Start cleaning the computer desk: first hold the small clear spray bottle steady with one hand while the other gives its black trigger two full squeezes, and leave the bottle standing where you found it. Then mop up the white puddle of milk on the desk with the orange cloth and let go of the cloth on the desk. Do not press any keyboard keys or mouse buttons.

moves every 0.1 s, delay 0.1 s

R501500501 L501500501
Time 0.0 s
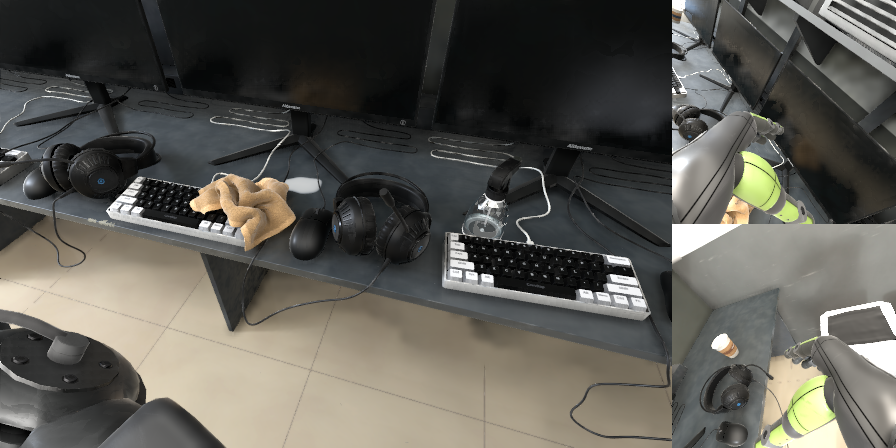C543 R615543250528556578587519455096t515488623i521606624m504606625r487607622l472604602e621541169 L464514358560543568576496436096t515512623i521394624m504394625r487393622l472396602e391521282

Lm500502500
Li498500500m500519499r500511501l500502501
L500499500i496500500m500544485r500542494l502524507
Li495500500m502556462r502564467l506554496
R500499500 Lm502543456r503553448l507562468
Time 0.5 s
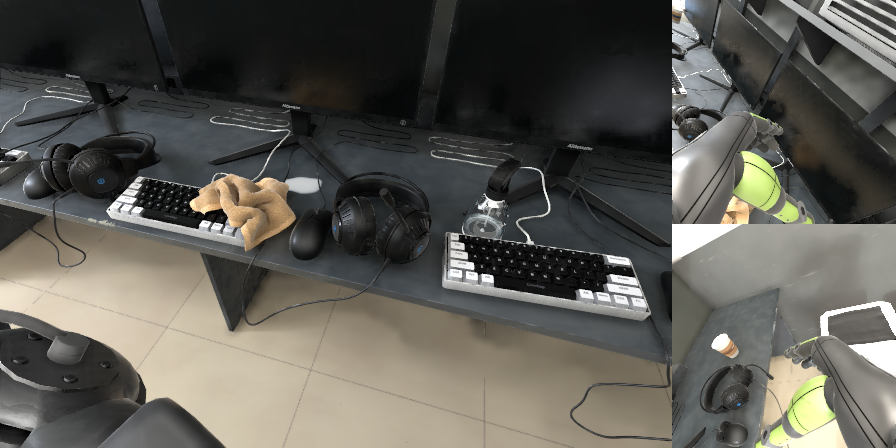C543 R615543250528556578587519455096t515488623i521606624m504606625r487607622l472604602e621541169 L464514358560543568576496436076t515512623i517395624m505446601r488448605l476435606e391521282

Li498500500m502519467r502525452l504540454
Lm501505486
L501500501m500502493l501500485
Rt500501500i500499500m500499500r500499500l500499500 Lt500499500i499501500m500500495r500500497l501500494
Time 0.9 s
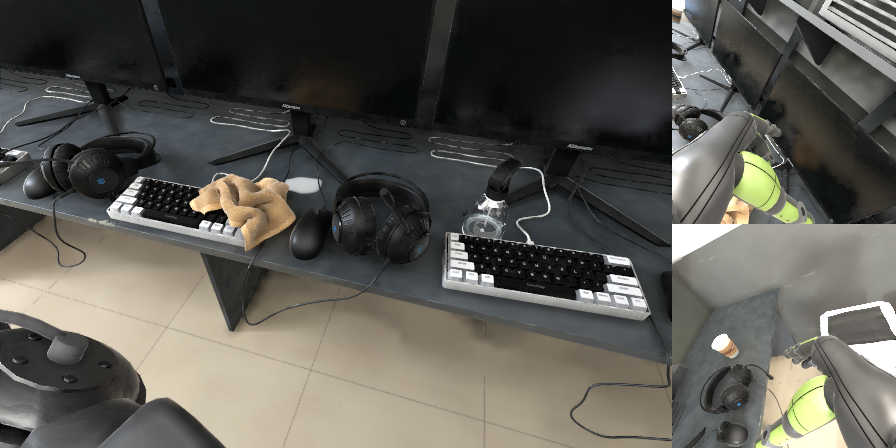C543 R615543250528556578587519455096t515488623i521606624m504606625r487607622l472604602e621541169 L464514358560543568576495436071t515512623i516395624m506457578r490460567l478461564e391521282

R500501503500499500500t500505501i500495501m500495500r500495500l500497502 L502500501500501500500t500489501i499511501l501500496
R499503507500498500500t500504501i500494501 L503501501500504501500t500489503i500510503
R497506513500495500500t500505501m500495500r500495500 L505503502500508502500t500492501i500508501
R495508520499493500500t500506501i500497500m500500501l500497501 L507505504500512502500t500491501i500508501l500500499
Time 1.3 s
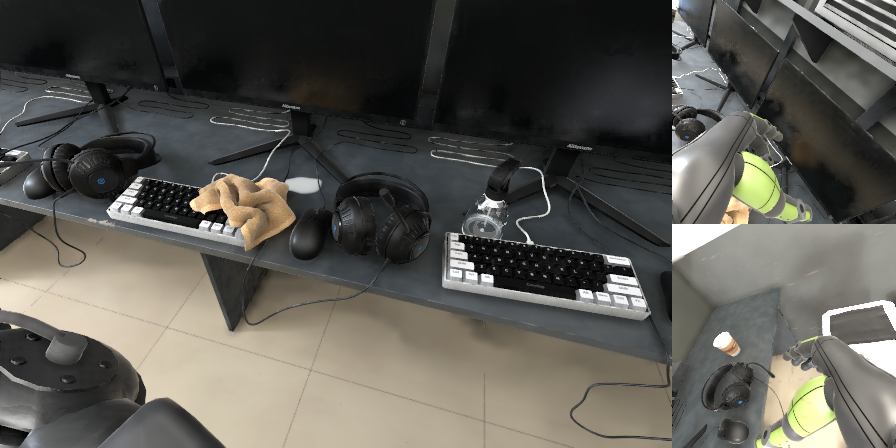C543 R614545254524556579589519459092t515493624i521599625m504601625r488601622l472601604e621541170 L466515358565544563571497429055t515502625i515406626m506456574r490460566l479461560e390524283

R494511527499491499500t500510502i500496501m500499500 L509506505500515503500t501480501i501520501m500500497r500500497l500500498
R492514533499489499500t499500500i500501500m500498500 L510507506500516503500t500500499i500498499m500501500r500500501l501500500
R492515535500487500500t500497500i500501500 L511507505501517504500t500496500i500504500m500501500r500499500l501500500
R492515536500487500500t500495499 L512506505501517504500t499511498i499489498m500500502r500500502l500500501
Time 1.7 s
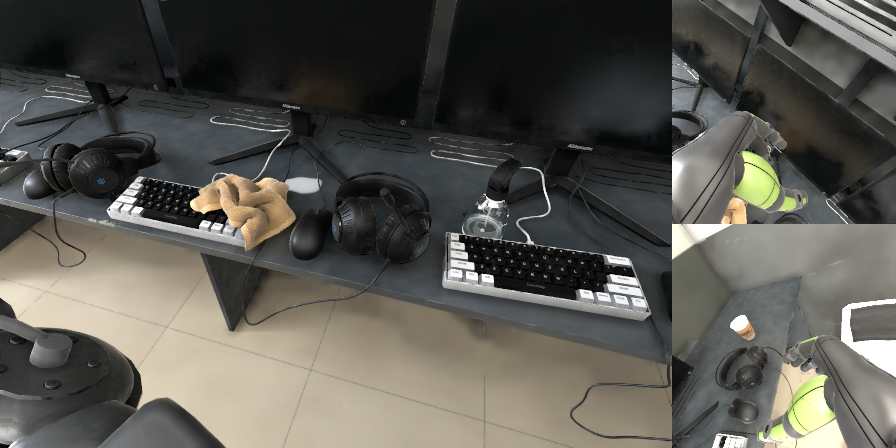C543 R610550266512557582594518473088t515496625i521599626m504600625r488600622l472599604e623541177 L470518359574547548554500416045t516494625i515412626m506457573r490460565l479461559e388534289

R491515536499487499500 L513506504501517503500i500494499
R491516536499486499500 L513507504500518503500
R491516536500487499500 L513507505500518504500
R491515536500487499500e503501518 L515508506501517504500
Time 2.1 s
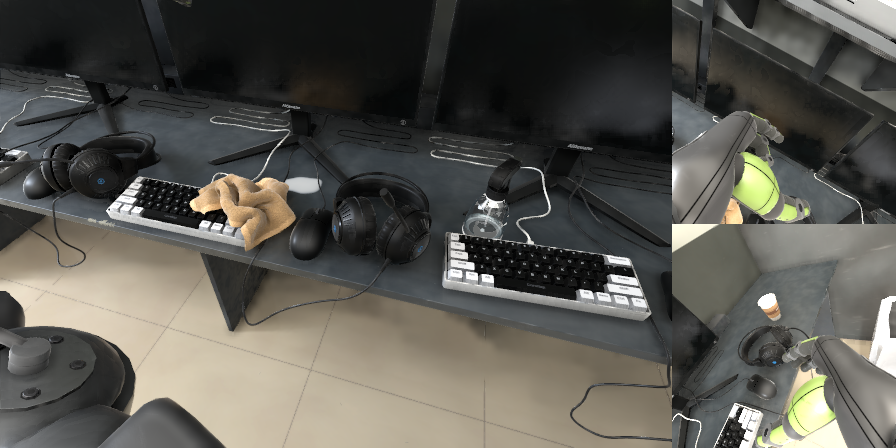C543 R605557282497557582598517492090t515494624i521599625m504599625r488600622l472599604e625543185 L475521361582551527530503405054t515501624i515406625m506456574r490460566l478461560e388542294

R492515536499487500500e503502518 L518511506501517503500
R492515536499487500500 L521513506500518503500
R492516536500487499500 L525515507500518504500
R491515536500487499500 L529517508501517504500
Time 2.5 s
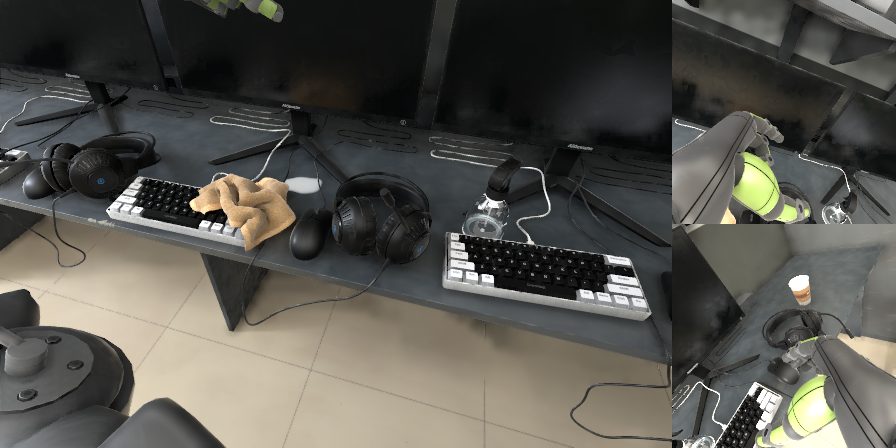C543 R600565300479558579598516514090t515494624i521599625m504599625r488600622l472599604e627545194 L486528363583556502500504400055t515501624i515406625m506456574r490460566l478461560e393549304

R491515536500487499500 L533520509501517503500
R492515536500487499500 L537523510500517503500
R492515536500487500500 L541525510500516504500
R492515535499487500500 L543526509501515503500
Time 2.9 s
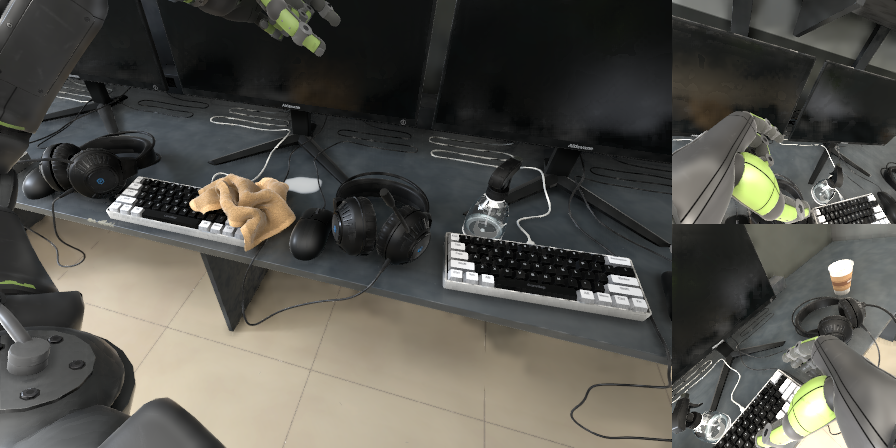C543 R596572313466559573594516531090t515494624i521599625m504599625r488600622l472599604e626548204 L500537367579559484478504403055t515501624i515406625m506456574r490460566l478461560e408563321

R491515535499487499500e497504525 L544527509501513503500
R491514535500488499500e495502527 L544526509501512502500
R491513535500488499500e494504528 L544526508501511502500
R491514536500487500500 L544527509500510502500
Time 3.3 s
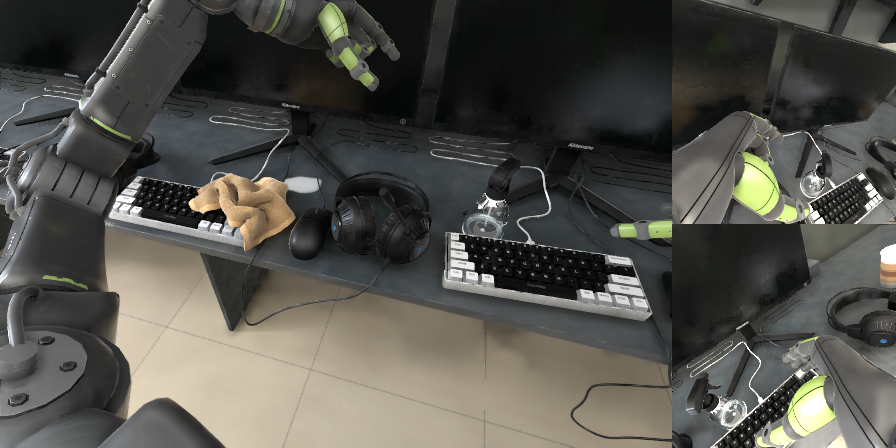C543 R590580331452560564585515550090t515494624i521599625m504599625r488600622l472599604e624550216 L521552371571563469457503410055t515501624i515406625m506456574r490460566l478461560e425571330

R491514536500487500500 L543526509500510502500
R491515536500487499500 L544527509501510502500
R490514535500487499500 L543527509501510502500
R490513535499488499500 L543526508500510502500
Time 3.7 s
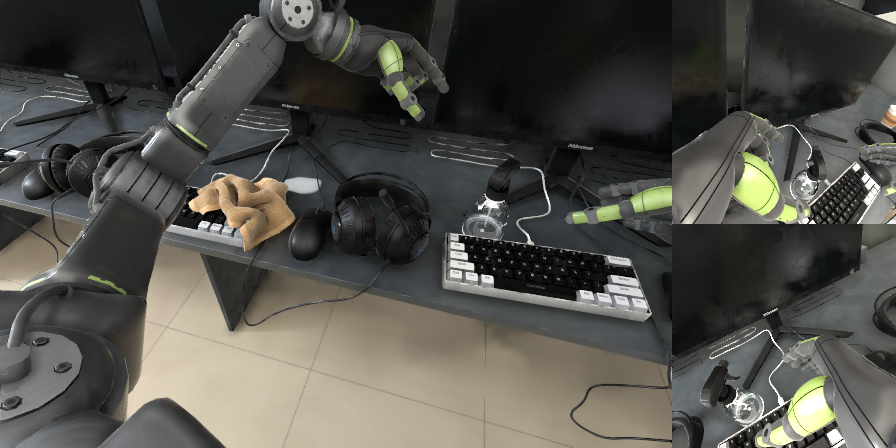C543 R585586345442561554575515564090t515494624i521599625m504599625r488600622l472599604e619553229 L537563375564565459445502417055t515501624i515406625m506456574r490460566l478461560e443575335

R492512532499489500500 L542525508500510502500
R493510527500490500500 L539523507501509501500
R495507520501493500500 L531519505501507501500
R496504513500496500500 L521512503501505501500
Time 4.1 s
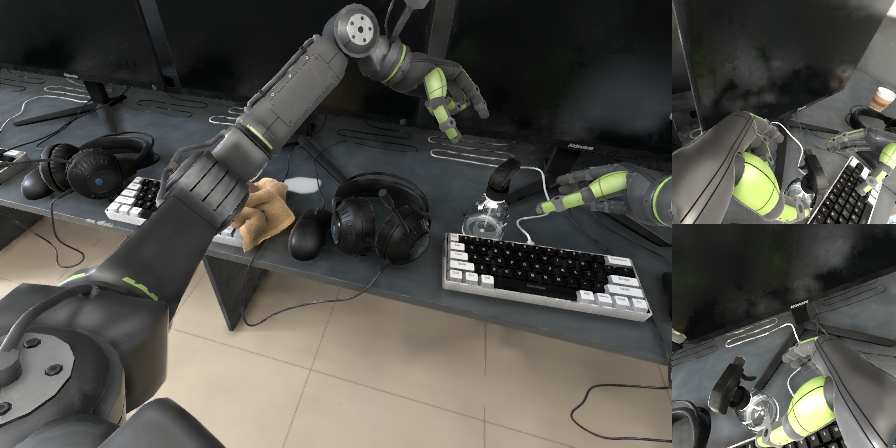C543 R581592357434561544564515575090t515494624i521599625m504599625r488600622l472599604e613556240 L554574379555567450433500426055t515501624i515406625m506456574r490460566l478461560e461575336

R498501506500498499500 L510505501
L503500499
hold
L500499498500500500500
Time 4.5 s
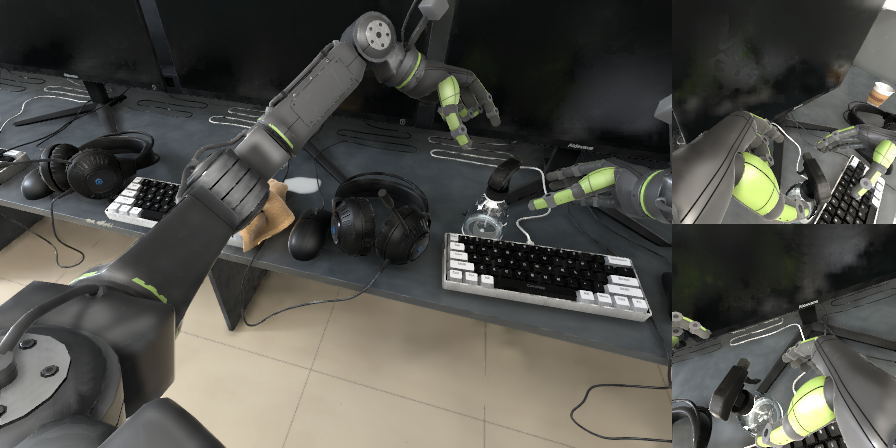C543 R581592358434562543563515576090t515494624i521599625m504599625r488600622l472599604e611557243 L556575379555567450432500427055t515501624i515406625m506456574r490460566l478461560e464575336

L500499499
R500499499
hold
hold
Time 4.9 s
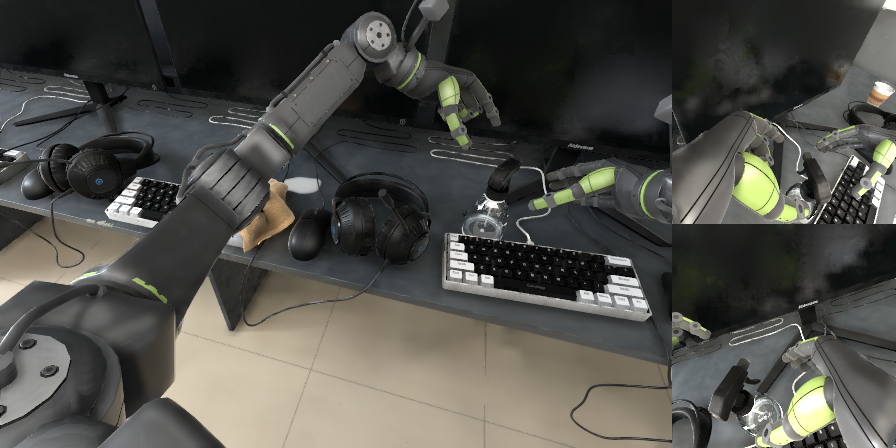C543 R581592359434562543563515576090t515494624i521599625m504599625r488600622l472599604e611557243 L556575379554567450432500427055t515501624i515406625m506456574r490460566l478461560e465575336

hold
R500498497 L499497498
hold
R500498498
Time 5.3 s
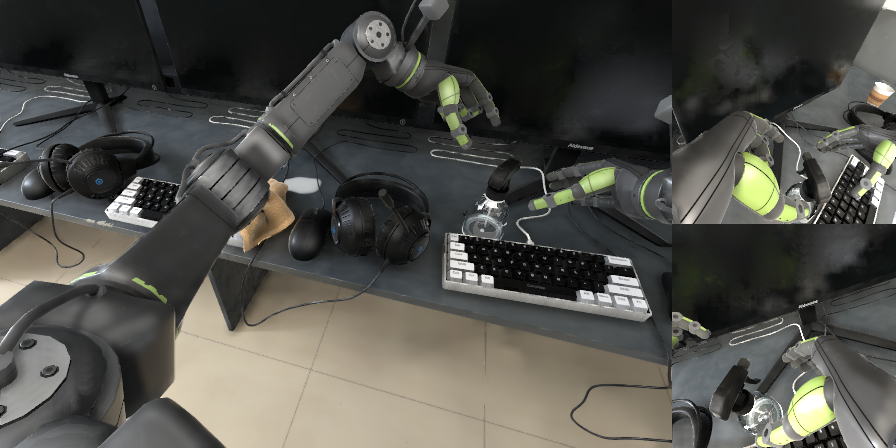C543 R581592358434562543563515576090t515494624i521599625m504599625r488600622l472599604e612557242 L556575379554567450432500427055t515501624i515406625m506456574r490460566l478461560e464575336

hold
L500499498
R499499499t500501500r500499500l500500501
R495504500t500506501i500497501m500499500
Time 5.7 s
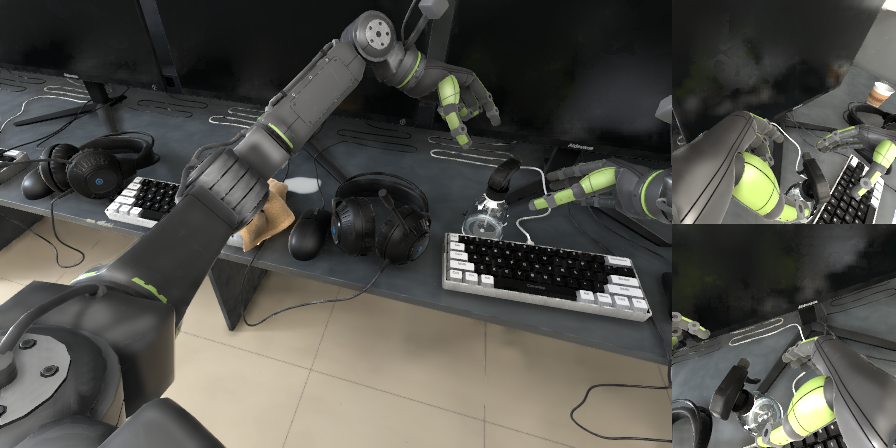C543 R581592358434562543563515576090t515494624i521599625m504599625r488600622l472600605e611557243 L556575379554567450432500427055t515501624i515406625m506456574r490460566l478461560e464575336

R490510502t500501500i500499500m500500499
R484517505500501500500m500499500
R481522507
R481522507
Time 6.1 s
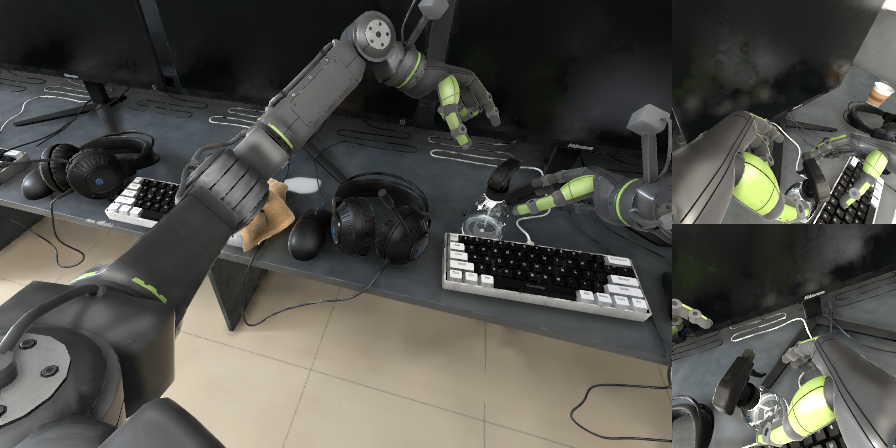C543 R575599361434562543564515575087t515496625i521598626m504598625r488599622l472599605e609560246 L556575379554567450432500427055t515501624i515406625m506456574r490460566l478461560e464575336

R483518507500501500500
R485515507
R487512506
R489510506
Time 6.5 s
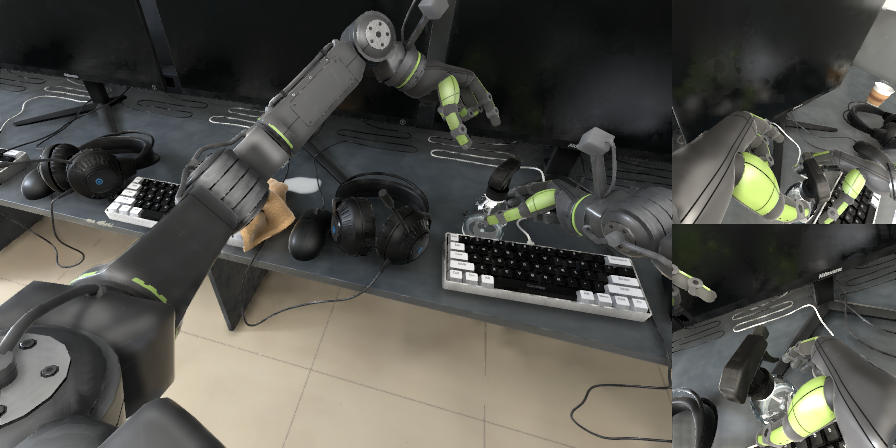C543 R568606364435562544565515575088t515496625i521598626m504598625r488599622l472599605e604564251 L556575379554567450432500427055t515501624i515406625m506456574r490460566l478461560e464575336

R490508505
R495503502
R498500499
hold
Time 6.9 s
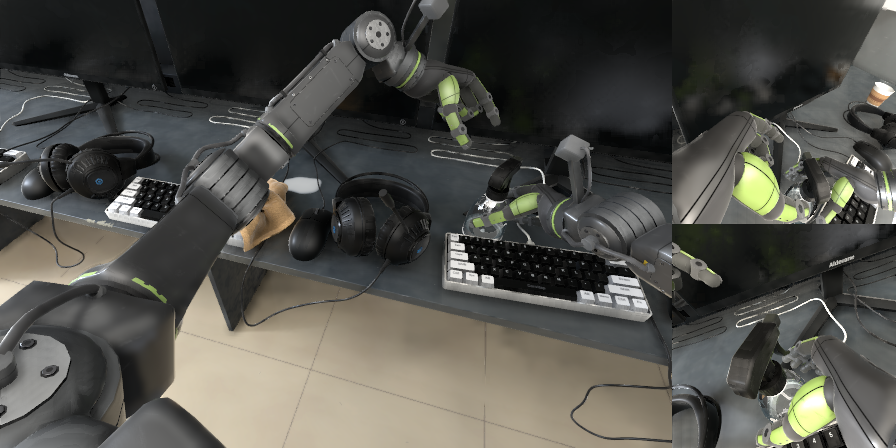C543 R565609366435562544565515575088t515496625i521598626m504598625r488599622l472599605e602565252 L556575379554567450432500427055t515501624i515406625m506456574r490460566l478461560e464575336

hold
hold
Rt500504500i500496500m500495500r500495500l500498501 L502503496t500498500i500501500
L504509494t500493501i500505501m500500499r500500499l501500499
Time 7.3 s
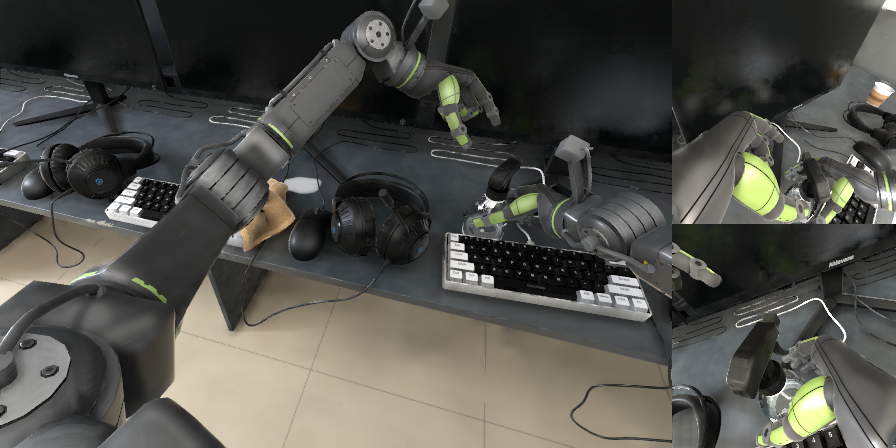C543 R565609366435562544565515575086t515496625i521597626m504597625r488598622l472599605e602565252 L556576379554567450432500427054t515501624i515406625m506456574r490460566l478461560e464575336

Rt500504500i500496500m500495500r500495500l501498501 L507517491500501500500t501498500i499500500m501500500r500499500l501500500
Rt500504500i500496500m500495500r500495500l501497501 L509523489i500501500m500501500r500499500
Rt500504500i500496500m500495500r500495500 L510525488500501500500t500502500m500500501r500500501
Rt500504500i500496500m500495500r500495500l500497501 L510522489
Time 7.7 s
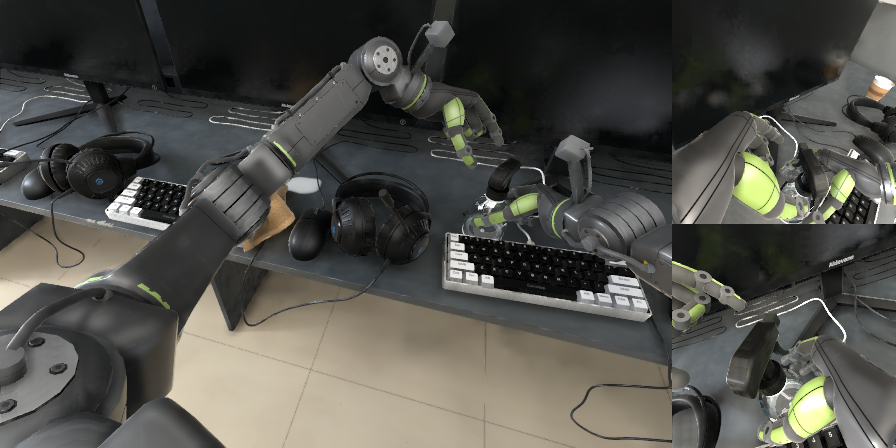C543 R565609366435562544565515575073t515502625i521591626m504590625r488591622l473595607e602565252 L560586374554567449431500428051t515499624i515408626m506457574r490460566l479461560e464581334

Rt500504500i500496500m500495500r500495500l500495502 L509518490
Rt500504500i500496500m500495500r500495500l500489502 L508513490
Rt500504500i500496500m500495500r500495500 L508510490
Rt500504500i500496500m500495500r500495500 L508509491
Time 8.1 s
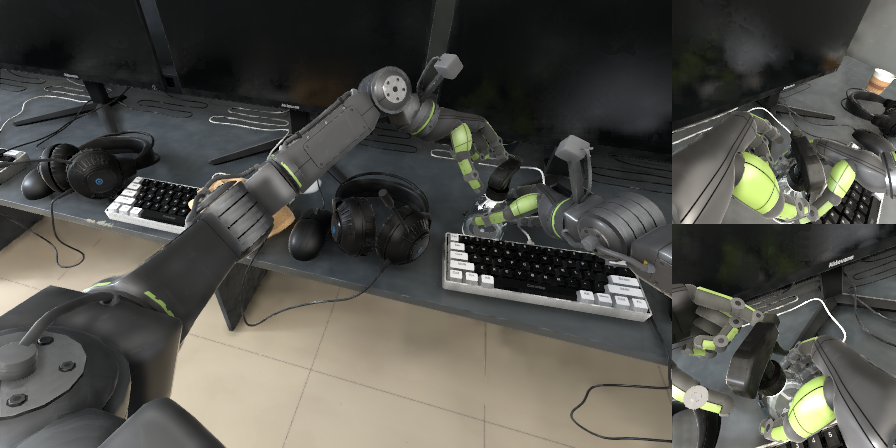C543 R565609366435562544565515575065t515506625i521586626m504585625r488585622l473585609e602565253 L563592371554567449431500428051t515499625i515408626m506456575r490460566l479461560e465585333

Rt500504500i500496500m500495500r500495500l500495500 L507508492
Rt500499500i500495500m500500499r500495500l500495500 L506506493
Ri500495500m500501500r500495500l500494500 L504503495
Ri500495500r499500500l500495500
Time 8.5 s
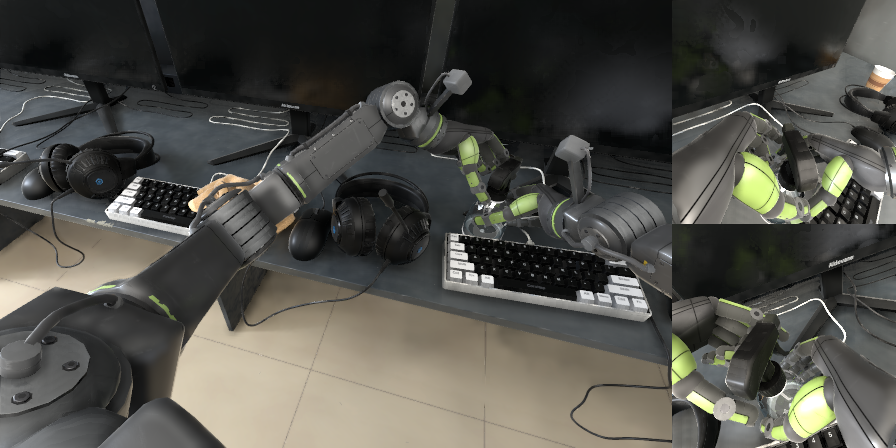C543 R565609366435562544565515575062t515505625i521581626m504584625r488581622l473579609e602565253 L566595369554567449431500428051t515499625i515408626m506456575r490460566l479461560e466587332

Ri500495500r500501500l500495500
Ri500495500l500495500
Ri500498500l500495500 Lt500496500i500504500
Rt500509500i500497499m500498499r500499500l500503500
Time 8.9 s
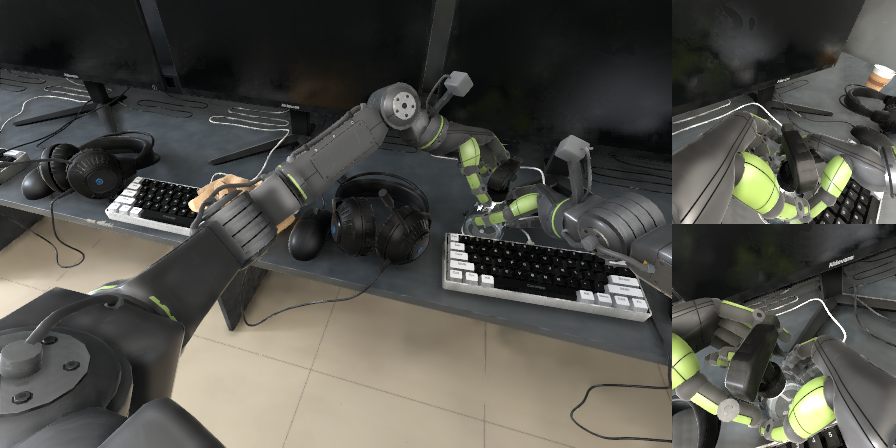C543 R565609366435562544565515575062t515504624i521577626m504584626r488581622l473573609e602565253 L566595369554567449431500428050t515498625i515409626m506456575r490460566l479461560e466587332

Rt501518499i500493499m500495499r500498500
Rt501524498i500489498m500494499r500497500 Lt500496500i500504500
Ri500488498 Lt500496500i500504500
Rt501523497i499485497m500492499r500496499l500498500
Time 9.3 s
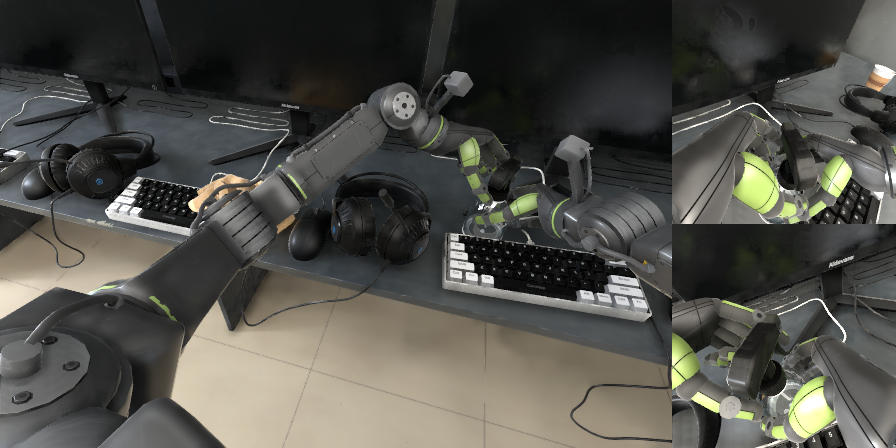C543 R565609366435562544565515575056t515509624i521577625m504583625r487581622l473577609e602565253 L566595369554567449431500428043t515493625i515414626m506456575r490460566l479461560e466587332

Lt500497500i500504500
Ri499485498 Lt500497500i500504500
Lt500497500i500504500
Lt500497500i500499500
